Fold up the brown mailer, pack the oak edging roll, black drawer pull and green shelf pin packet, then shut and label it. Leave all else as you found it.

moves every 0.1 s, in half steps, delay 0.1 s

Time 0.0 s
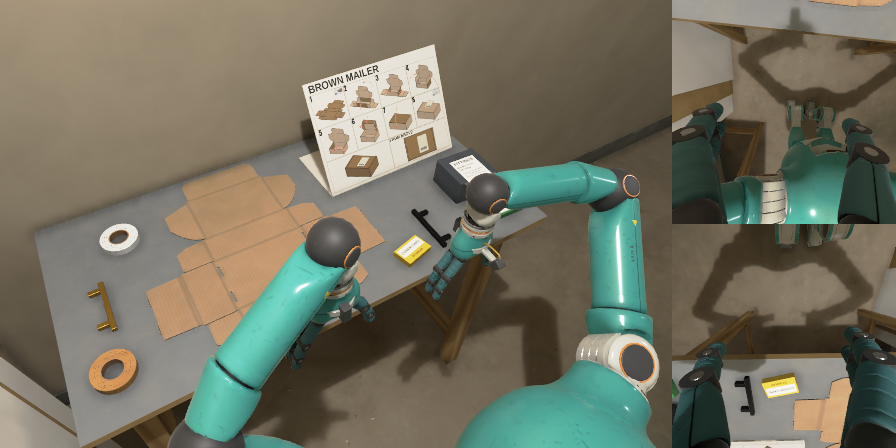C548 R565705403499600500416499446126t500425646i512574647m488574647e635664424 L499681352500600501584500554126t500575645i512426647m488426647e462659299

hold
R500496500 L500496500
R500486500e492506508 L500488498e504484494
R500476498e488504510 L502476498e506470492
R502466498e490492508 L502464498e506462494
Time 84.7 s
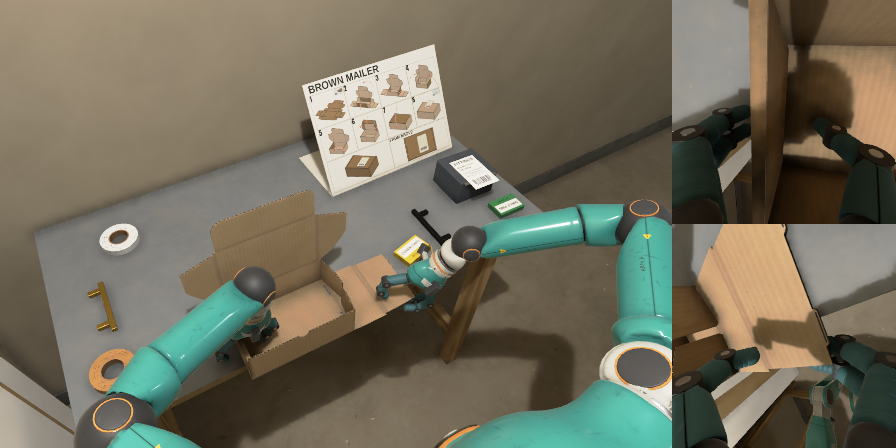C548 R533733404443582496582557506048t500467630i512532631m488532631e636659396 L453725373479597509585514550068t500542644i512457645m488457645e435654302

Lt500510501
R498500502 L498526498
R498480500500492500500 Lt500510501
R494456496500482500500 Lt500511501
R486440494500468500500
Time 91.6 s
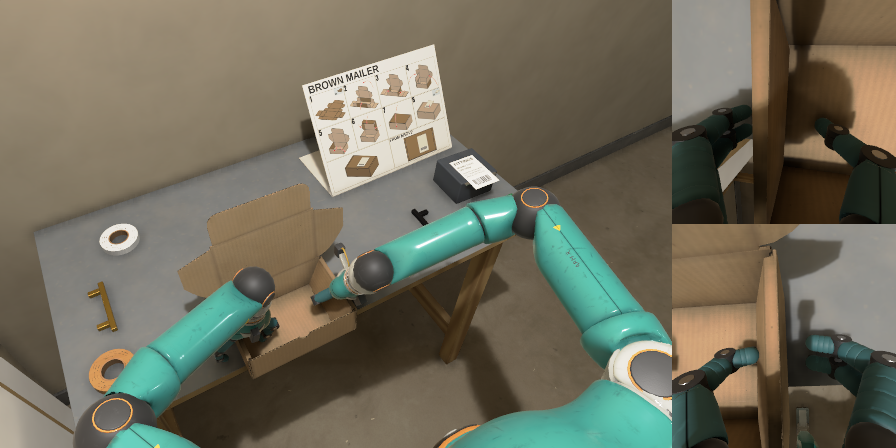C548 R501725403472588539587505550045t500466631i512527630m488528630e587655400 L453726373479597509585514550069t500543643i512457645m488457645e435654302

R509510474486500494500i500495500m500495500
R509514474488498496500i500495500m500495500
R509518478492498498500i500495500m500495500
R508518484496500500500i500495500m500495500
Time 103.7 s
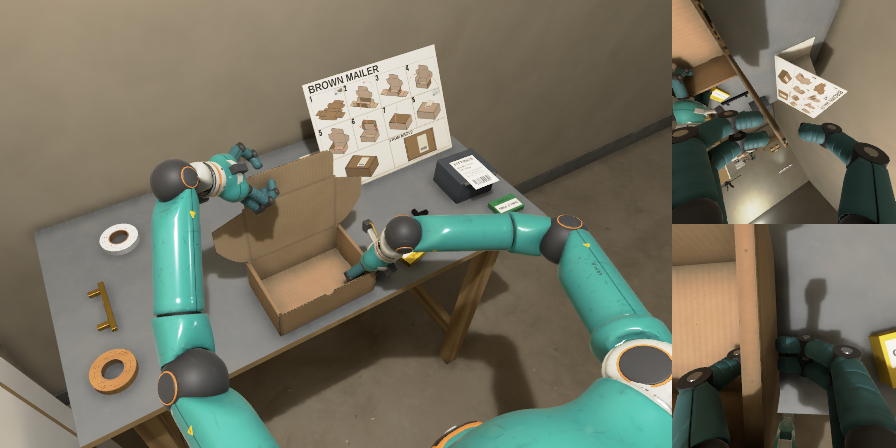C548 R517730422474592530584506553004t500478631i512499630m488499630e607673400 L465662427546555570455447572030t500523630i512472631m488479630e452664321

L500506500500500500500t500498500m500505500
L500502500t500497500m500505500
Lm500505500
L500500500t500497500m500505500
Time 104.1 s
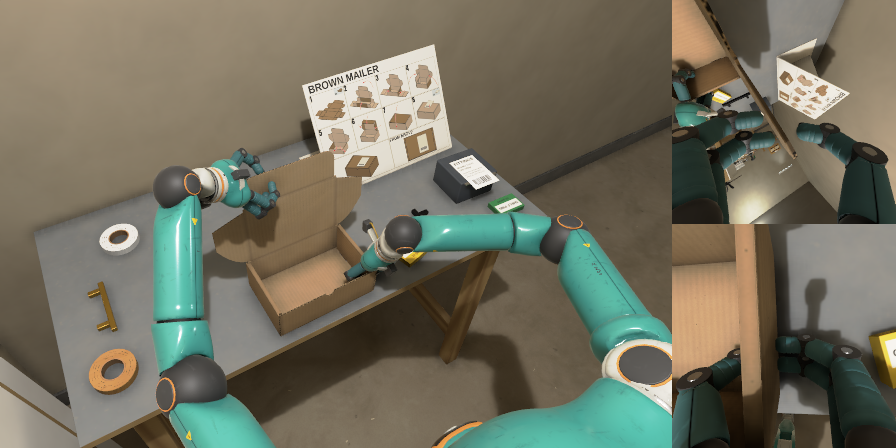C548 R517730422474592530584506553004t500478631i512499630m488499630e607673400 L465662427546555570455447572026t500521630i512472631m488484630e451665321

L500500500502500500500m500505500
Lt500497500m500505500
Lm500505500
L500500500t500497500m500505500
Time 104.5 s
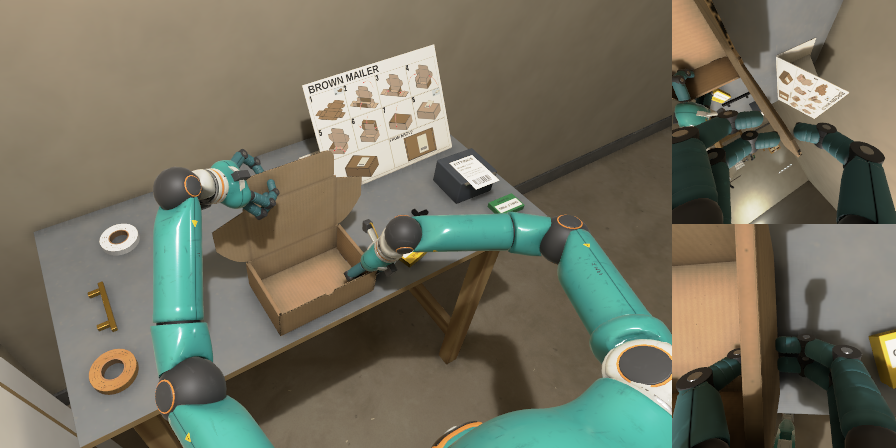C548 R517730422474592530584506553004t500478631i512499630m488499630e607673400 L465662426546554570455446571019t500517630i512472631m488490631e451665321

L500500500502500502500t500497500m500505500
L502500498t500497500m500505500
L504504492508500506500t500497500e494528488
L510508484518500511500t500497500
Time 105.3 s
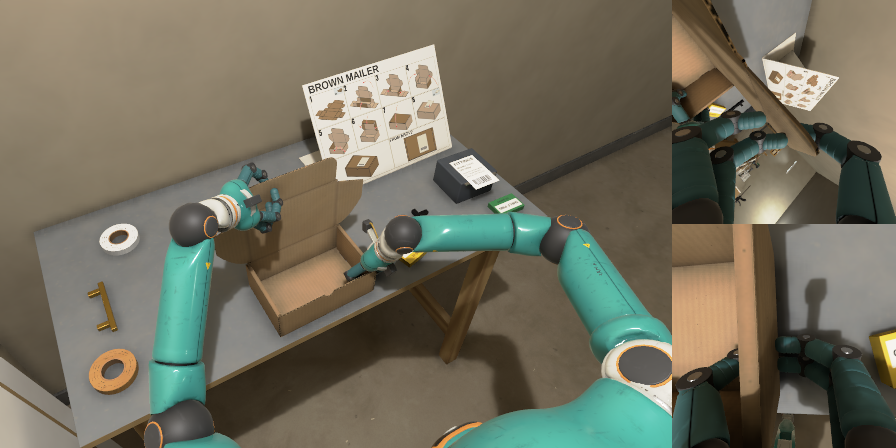C548 R517730422474592530584506553004t500478631i512499630m488499630e607673400 L468665420537542583465424554011t500515629i512477629m488497628e446679312

L514556488537502523500i500508497m500511496
L508570496537500525500t500484490m500511496
Rt500518488i500489493 L498580508533498523500
L493576518531500521500i500501500
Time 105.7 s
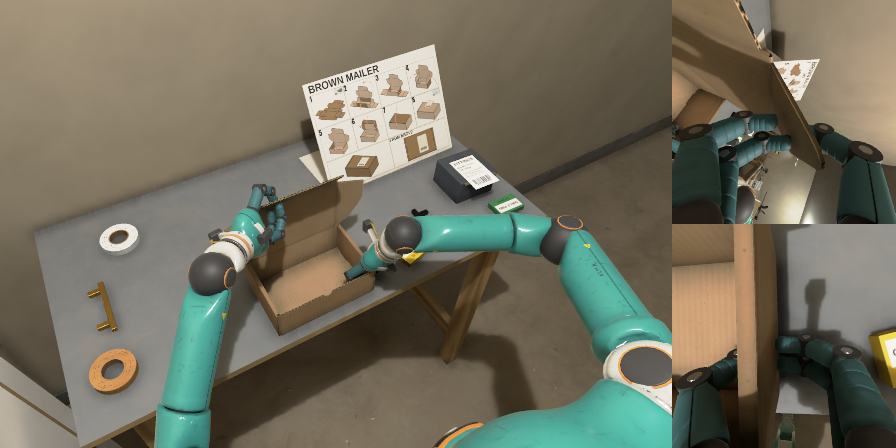C548 R517730422474592531585506553004t500478631i512499630m488499630e607673400 L470674418531520593484405526005t500515629i512487625m488500627e446698299

L489546526529500517500
L487532530520498513500m500511493
L483522535512500508500
L481516539504500504500m500512491
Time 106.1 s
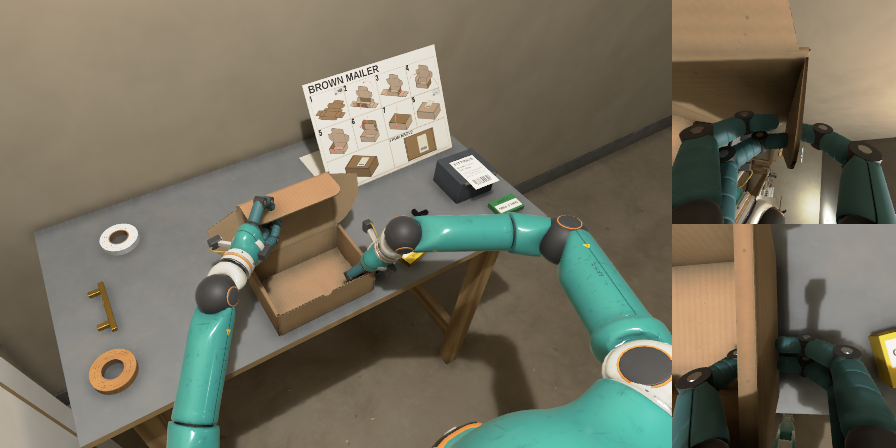C548 R517730422474592531585506553004t500478631i512499630m488499630e607673400 L466678423530506595495400508005t500515630i512487625m488499629e449702298

L479516539500500502500
L481518539
L481518537t500485490
L481518533
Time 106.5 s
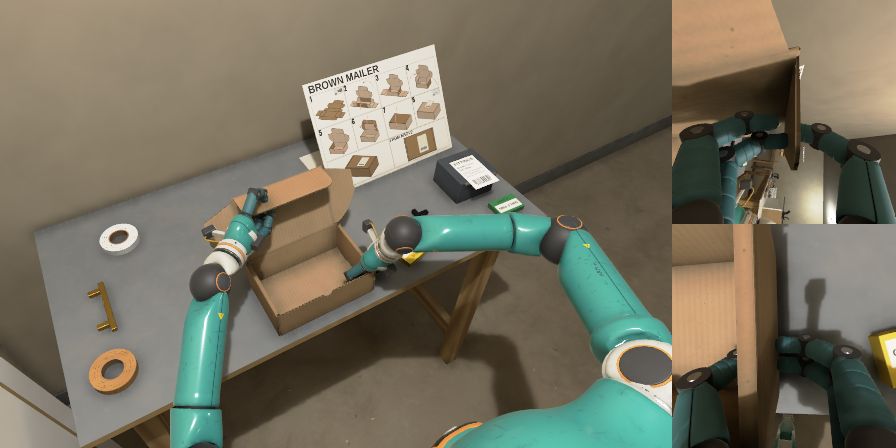C548 R517730422474592531585506553004t500478631i512499630m488499630e607673400 L462679430531506595496400507003t500513629i512487625m488498628e451699305

L485516526
L490512516500498498500
L494510508
hold
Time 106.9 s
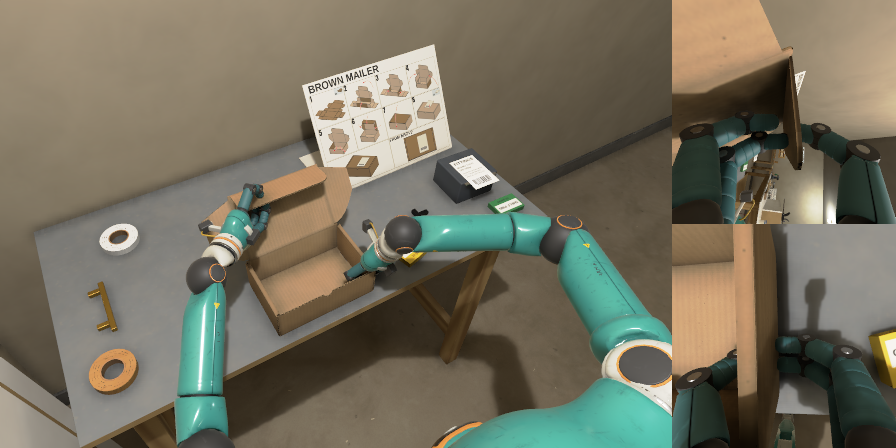C548 R517730422474592531585506553004t500478631i512499630m488499630e607673400 L460680434530506595496400507003t500513629i512487625m488498628e453698307

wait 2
R500500500500500500500 Lt500486491m500513491
hold
L498506502
hold
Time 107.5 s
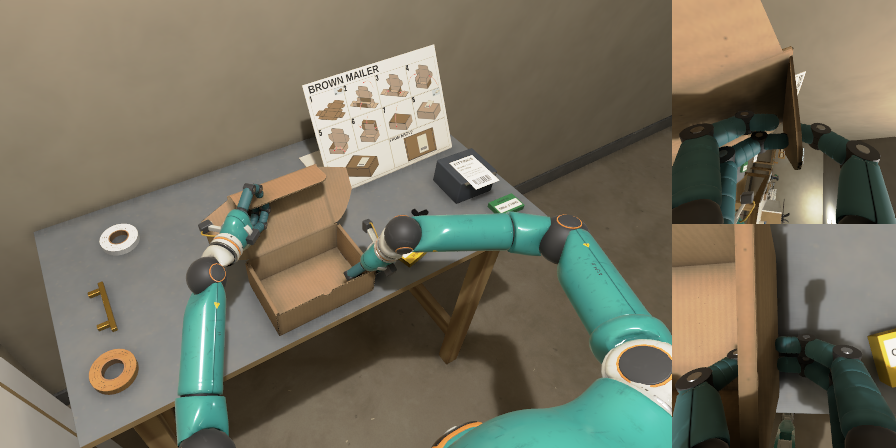C548 R517730422475592531585506553004t500478631i512499630m488499630e607673400 L460680434530506595496400507003t500513629i512487625m488498628e453698308

R500500500500500500500
hold
Lt500487491m500514490
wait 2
Rt500510494i500495497m500494496 L506496492494500496500
Rt500501500i500499500m500499500 L513484480488500490500
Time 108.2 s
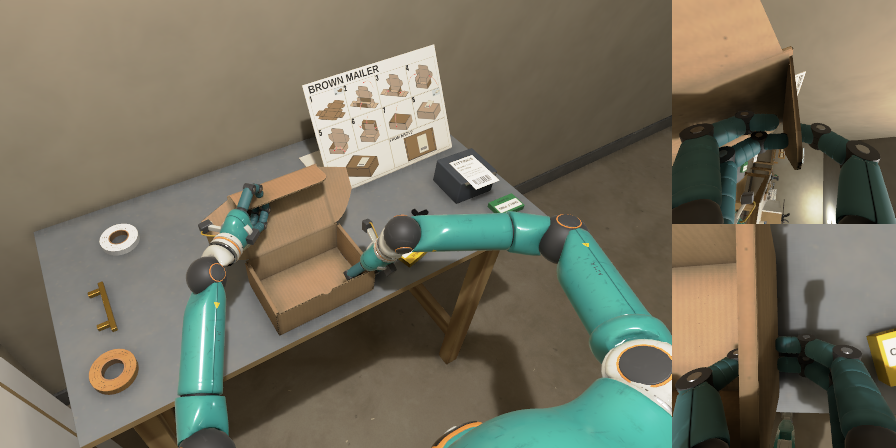C548 R517729422475592531585505553004t500478631i512499630m488499630e607673400 L460680434530506595495400508003t500513629i512487625m488498628e452697307

Rt500498500i500501500m500501500 L519474471478500485500
Rt500497500i500503500m500503500 L521470471467500479500
Rt500497499i500504500m500504500 L517468475459500473500
Rt500494500i500513500m500513500 L513470482455500471500t500484491i500503500m500518488
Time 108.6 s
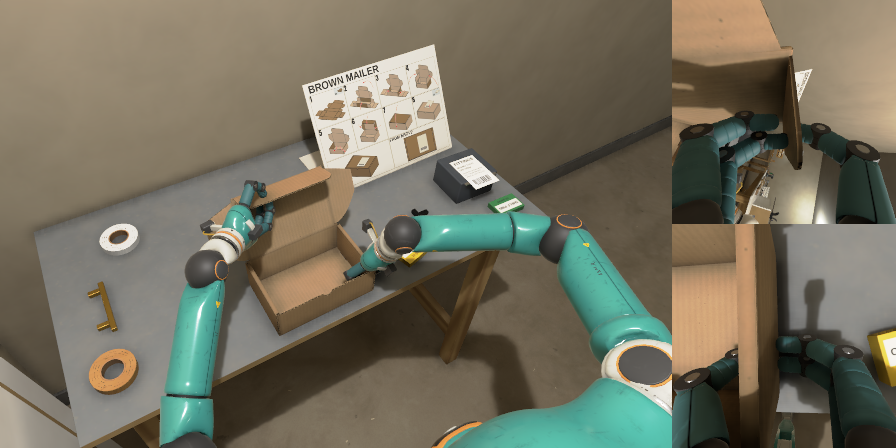C548 R517729422475592531585505553009t500475631i512501630m488501630e607673400 L464674428532521593483405527003t500513629i512487625m488498628e445689305

R500502500t500491499i500517500m500517500 L510478488465500479500
R500502500498500500500t500496499i500517500m500517500 L504486494480500487500
R500490500t500501500i500512501m500512501 L502496498490500492500
R498476500 Lm500519486
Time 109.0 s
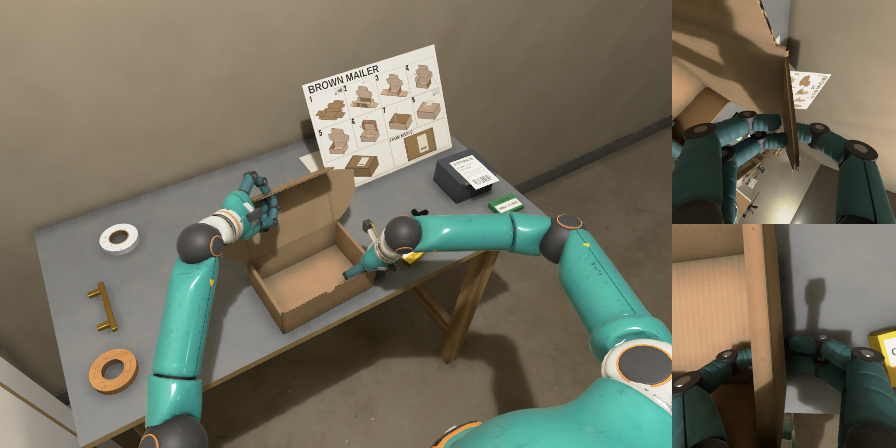C548 R517730422475592530585506553033t500468630i512518630m488518630e607673400 L466670425536536586471417547001t500512630i512490625m488497629e444682308

R500472500t500504500 L500500500
R500478500t500503499i500502500
R500488500t500504499m500501500
Rt500504500 Lt500485491m500520485
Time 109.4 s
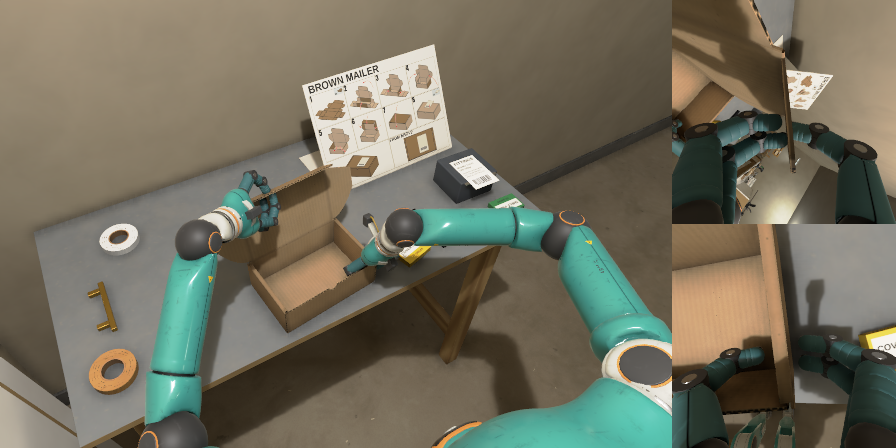C548 R517725422475592530585506553033t500472630i512522631m488522631e607670400 L466670425536537586470417548001t500512630i512490625m488497630e444682308

Rt500503500
R500500502
Lt500489492m500517487
Lt500494501i500494508m500508498
Lt500514514i500475520m500486515
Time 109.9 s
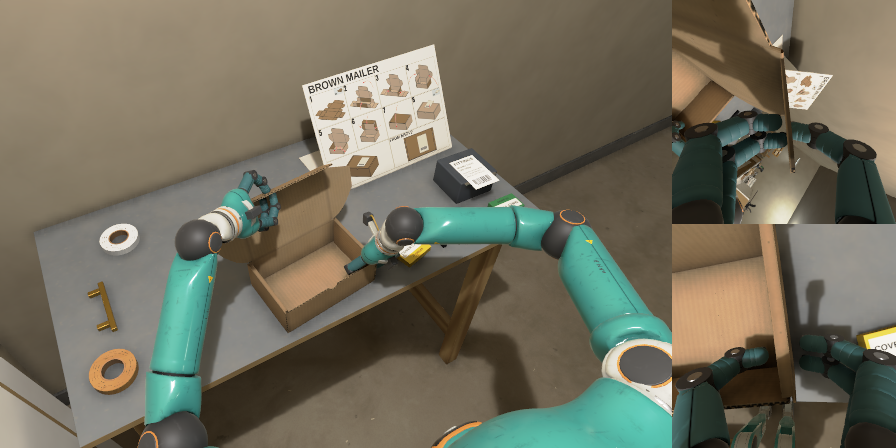C548 R517724422475592530585506553030t500476630i512523631m488523631e607670400 L466670425536537586470417548001t500511631i512490626m488497630e444682308

R500500500 Lt500545518i500451522m500457522
Lt500555512i500446512m500436515
Lt500547501i500463502m500450504
L500500500t500526496
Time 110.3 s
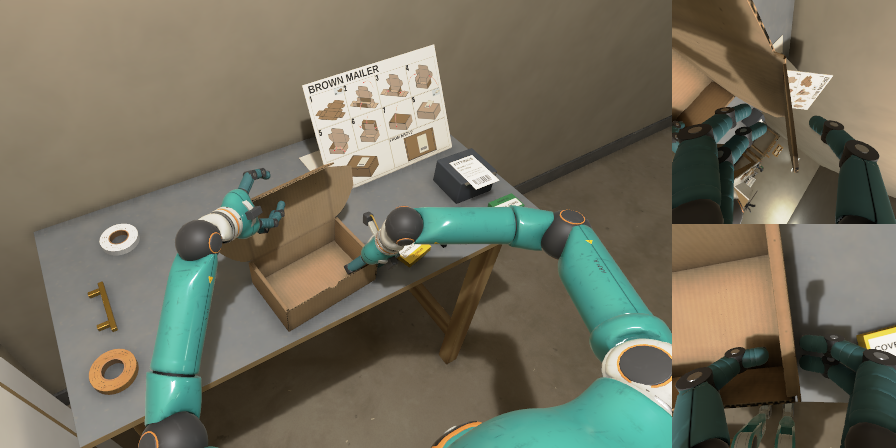C548 R517724422475592530585506553030t500476630i512523631m488523631e607670400 L466670425536536586470417548096t500557650i512439649m488450652e444682308

Li500492498m500484495
Lt500505499i500495499
Lt500503499
hold
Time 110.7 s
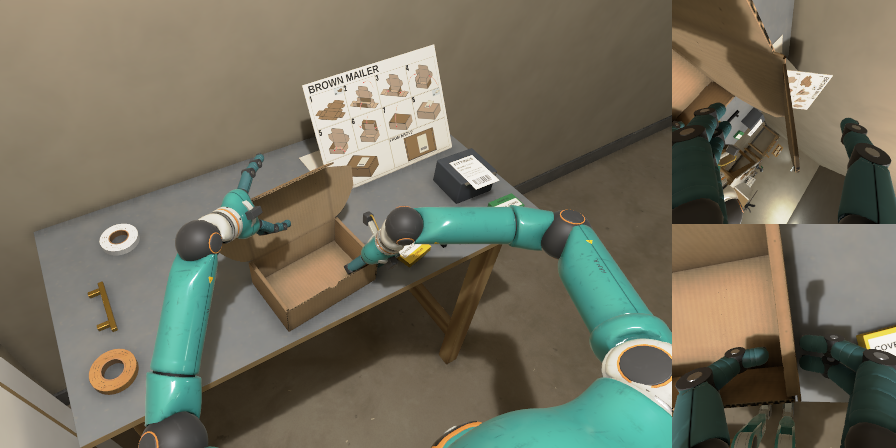C548 R517724422475592530585506553030t500476630i512523631m488523631e607670400 L466670425536536586470417547126t500575646i512427647m488428647e444682308

Rt500494506i500506506m500506506
Rt500481514i500521514m500522514 Lt500499500m500499500
Rt500463517i500539516m500539516 Lt500499500
Rt500458510i500543509m500543509
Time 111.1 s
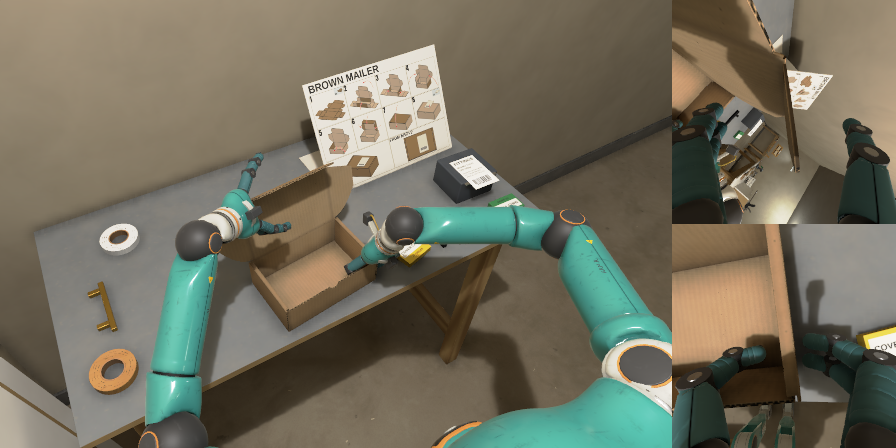C548 R517724422475592530585506553055t500464640i512536641m488536642e607670400 L466670425536536586470417547126t500575645i512426647m488426646e444682308

Rt500469502
Rt500484498
Ri500504499m500504499
Rt500498499
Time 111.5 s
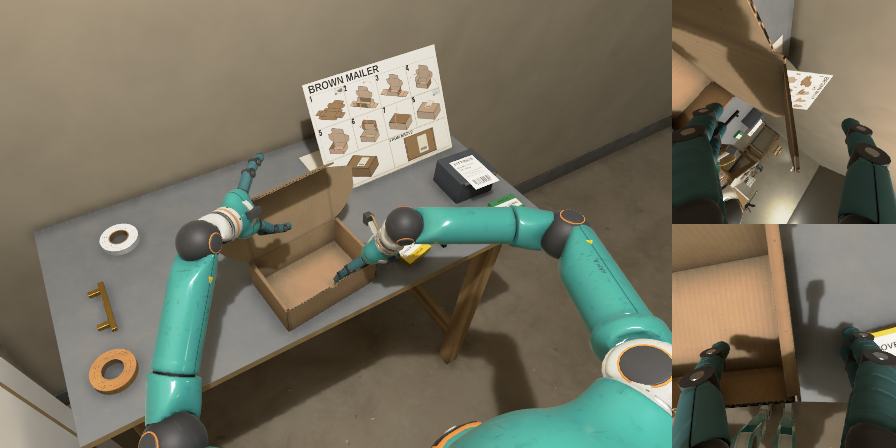C548 R517724422475592530585506553126t500426646i512573647m488573647e607670400 L466670425536536586470417547126t500575645i512426647m488426646e444682308

R500494500t500504500i500496500m500496500 L498498494t500495500i500504500m500504500
R502470496t500512500i500488500m500488500 L489490470t500488500i500512500m500512500
R506438492i500488500m500488500 L478480441t500497501i500503501m500503501
R512416486t500509499i500491499m500491499 L475482415t500499500i500501500m500501500
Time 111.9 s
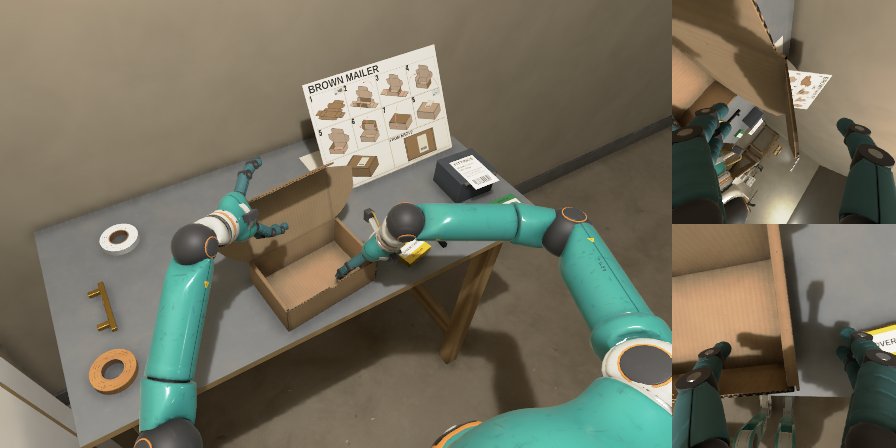C548 R518717422474592530585506553110t500436646i512563647m488563647e608667401 L463668418536536586470417547116t500567646i512434647m488434647e440682303

R517406483t500500501i500499500m500500501 L477492399t500499499i500503499m500504499
R534418493498500500500t500496500i500498500m500498500 L473514399494504508500t500497499i500503499m500503499e465512417
R554438502496500498500t500500499i500499500 L465534407487508518500t500497499i500503499m500503499
R583472519494502494500t500503499 L452558425479514531500t500498500i500501500m500501500
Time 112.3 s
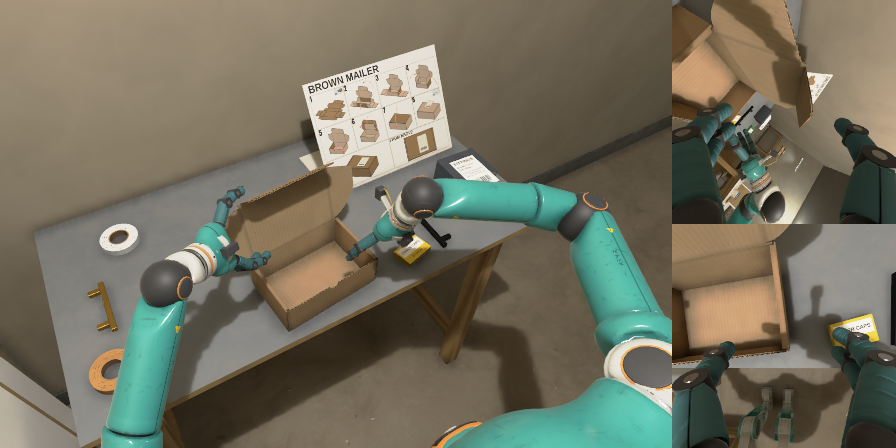C548 R526699420475592529585506553107t500435646i512560647m488559647e615658401 L457671397535543584477418552113t500566645i512436647m488436646e432684284

R607498533492504494500t500503500i500498500m500500499 L436576438473520541500t500493502i500506501m500506501
R619512538492504494500t500507501i500494501m500495501 L428584444467522545500t500500501i500502501m500502501
R621512538492504494500t500502500i500498500m500499500 L428584444465524545500t500495501i500506501m500506501
R623512538492504494500i500501500m500501500 L424580444465528543500t500501499i500499499m500499499
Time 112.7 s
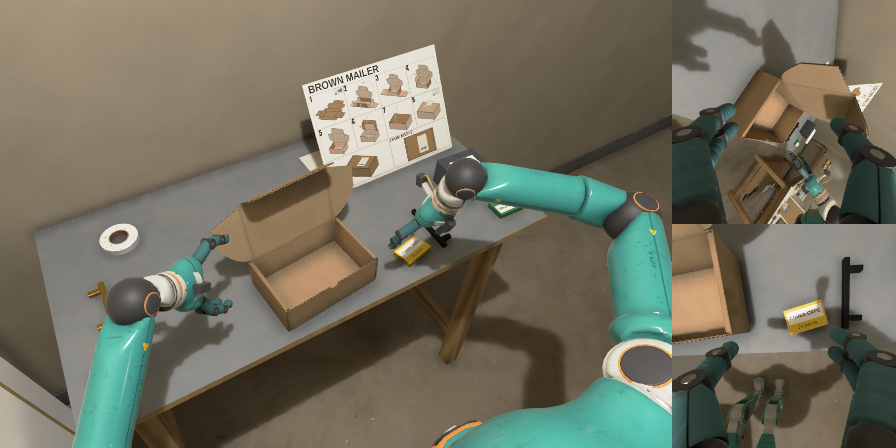C548 R551700428479595525586506550097t500442646i512556647m488556647e636654396 L442689383528570565512430570106t500562647i512440647m488440647e428678277

R621512538492504492500 L420574444465530541500t500498500i500501500m500502500
R623512540492504492500 L412556443463532539500t500502499i500497499m500497499
R621510540492504494500 L402534443463534537500
R623508540492504494500i500501500 L394522441461534533500
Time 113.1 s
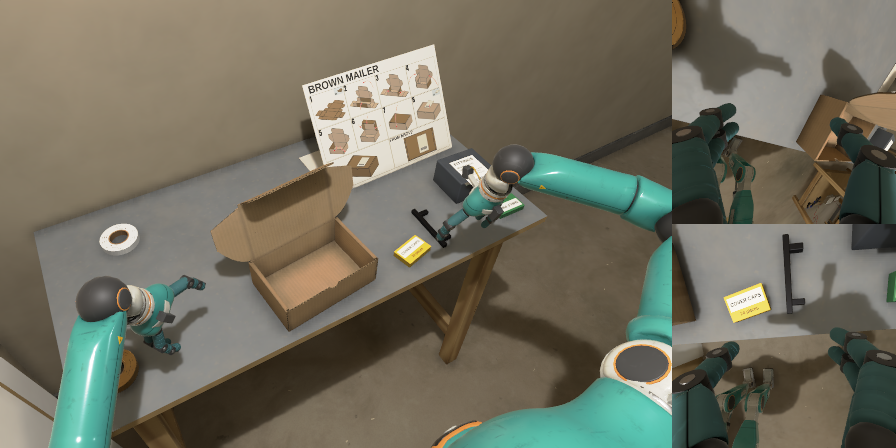C548 R578703436484597519588505547101t500440646i512558647m488559647e652649387 L422702370517591538547459578106t500562646i512439647m488439647e427671278

R623510540492504492500 L392516441461534531500
R623510540492504492500 L394514443461536527500
R623510540492504492500 L404512449463534523500
R621510538492504492500 L433508464473524517500
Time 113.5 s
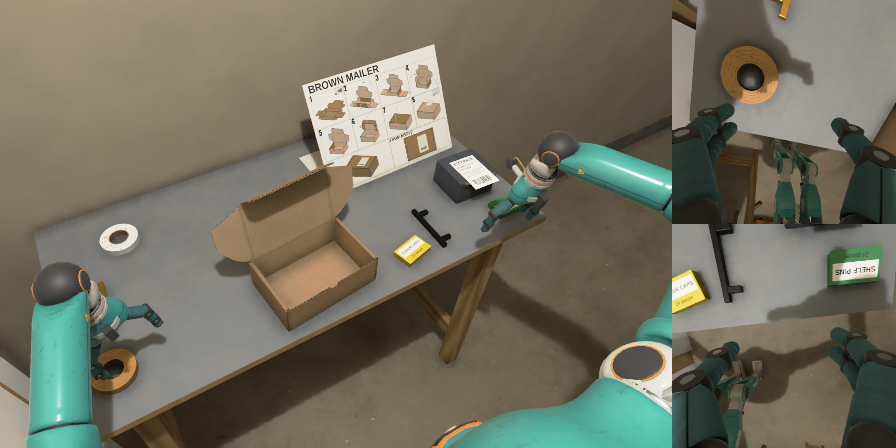C548 R605705445490599513590503544101t500440646i512559647m488559647e660644380 L400705356505600507572492569107t500563646i512438646m488438646e428662286

R617510536492504492500 L463504481484512510500
R599508531494504494500 L484502492494504506500
R571506524 L494502500498502504500
R536502513
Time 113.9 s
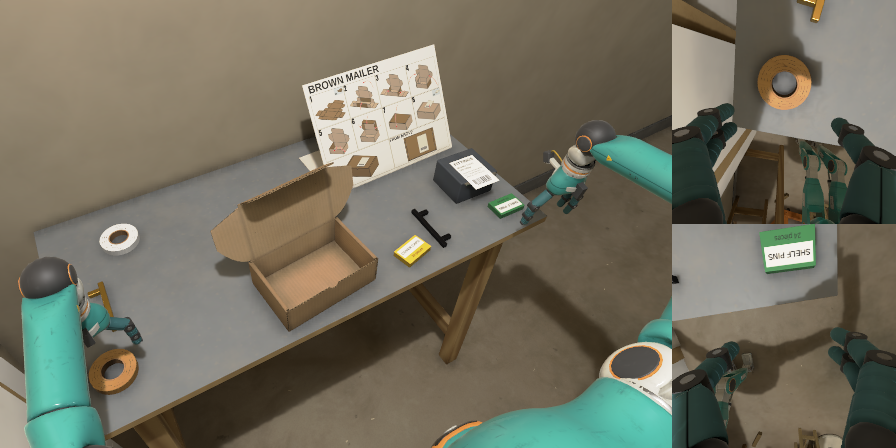C548 R627707452493599509591503542101t500440646i512559647m488559647e662644378 L395706353500600499576500565107t500563646i512438646m488438646e429661289

R512500504500500498500
R500500500
hold
L502500500
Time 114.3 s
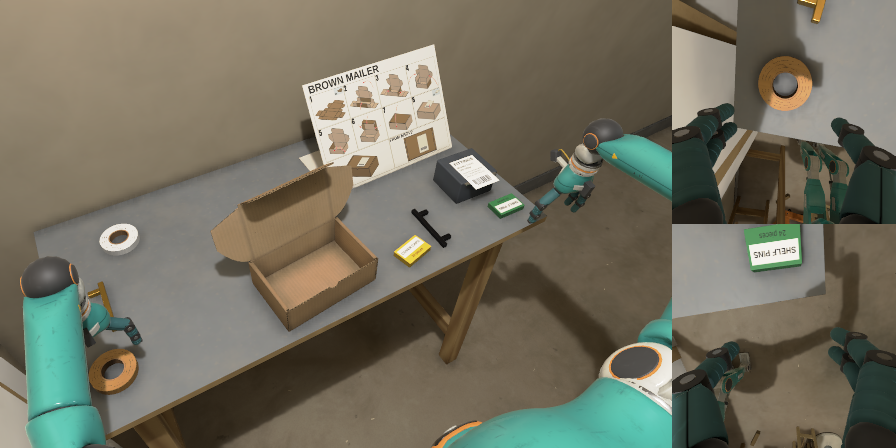C548 R628707452494599509591502542101t500440646i512559647m488559647e662644378 L395706353500600499576501565107t500563646i512438646m488438646e429661289

hold
hold
R498498500
hold
hold
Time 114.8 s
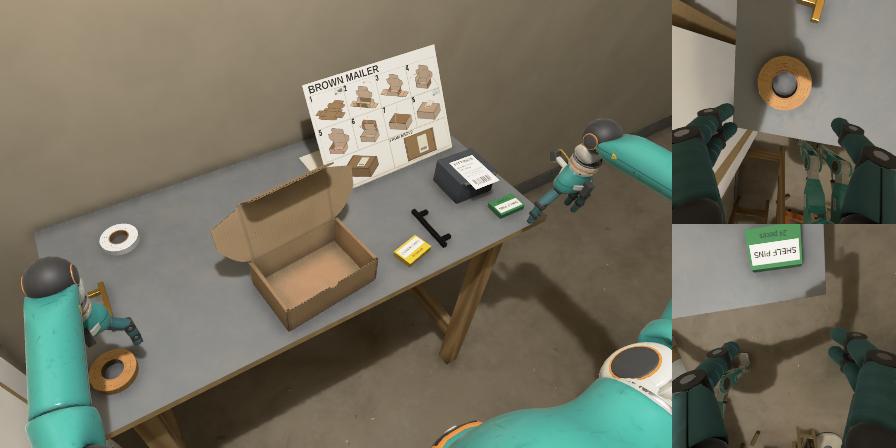C548 R628707452494599509591502542101t500440646i512559647m488559647e662644378 L395706353500600499576501565107t500563646i512438646m488438646e429661289

hold
B503498502
B512491509
B523483518
B531477524
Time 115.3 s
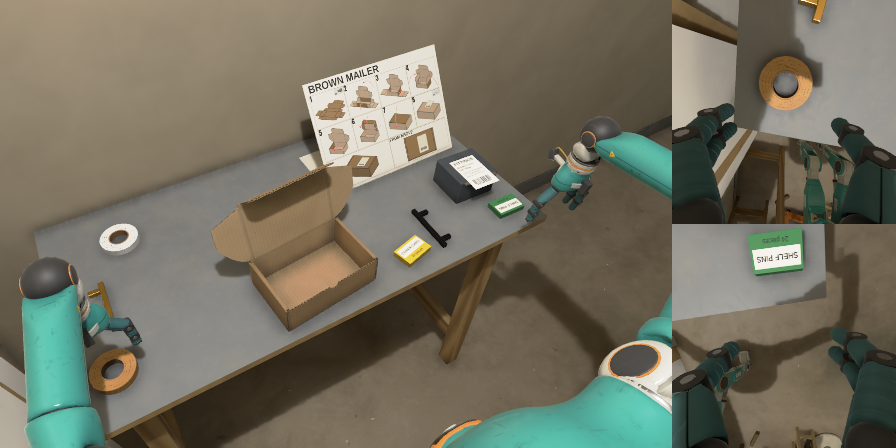C548 R626706455494599509590502543101t500440646i512559647m488559647e661644382 L394705353500600500575500566107t500563646i512438646m488438646e429661290

L500502508 B533475525
B530478522
B521484516
B509493508
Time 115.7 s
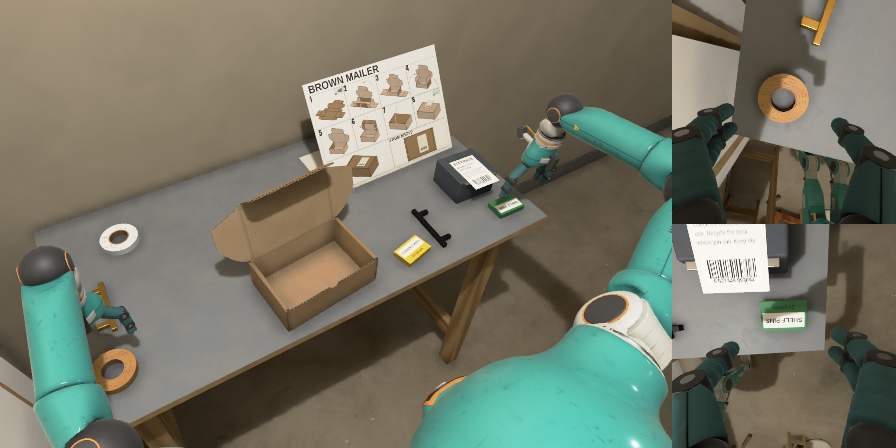C548 R614707479493599508587502550101t500440646i512559647m488559647e653644409 L390706359500600499570501572107t500563646i512438646m488438646e430661298

hold
hold
hold
hold
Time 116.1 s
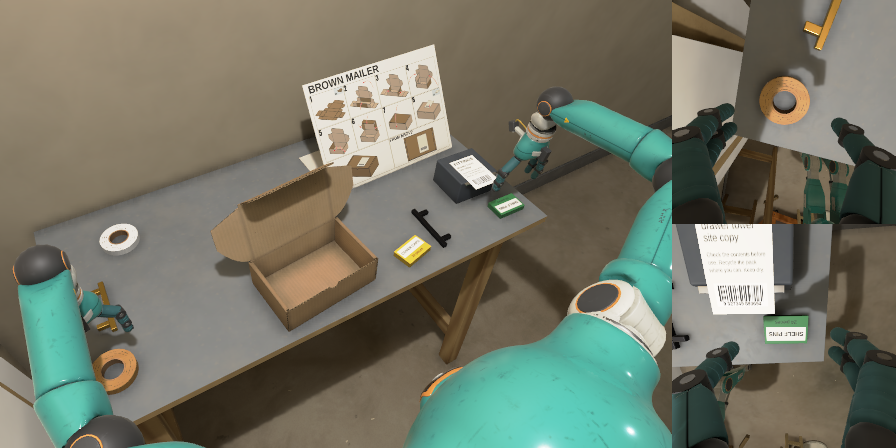C548 R612706479493599508586502551101t500440646i512559647m488559647e653644409 L390705358500600500569500572107t500563646i512438646m488438646e430661298

hold
hold
hold
R500528500500504500500t500505500i500496500m500496500 L502528500t500493500i500505500m500506500
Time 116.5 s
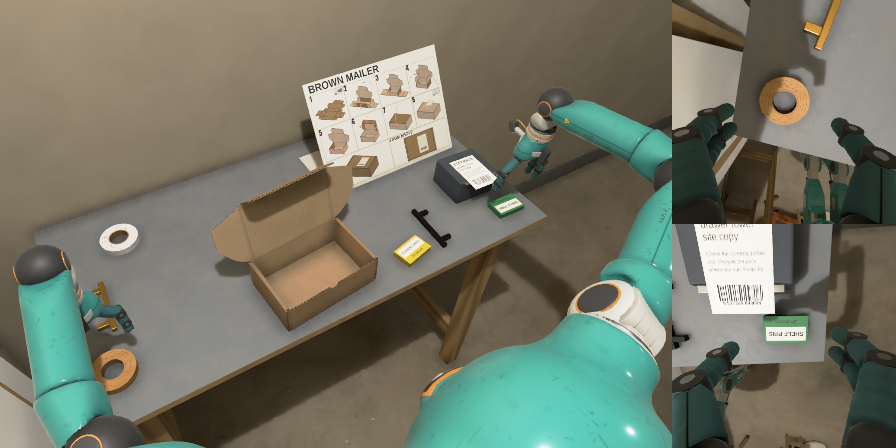C548 R612707480493599508586502551101t500440646i512559647m488559647e653644409 L390706359500600499569501572107t500563646i512438646m488438646e430661298

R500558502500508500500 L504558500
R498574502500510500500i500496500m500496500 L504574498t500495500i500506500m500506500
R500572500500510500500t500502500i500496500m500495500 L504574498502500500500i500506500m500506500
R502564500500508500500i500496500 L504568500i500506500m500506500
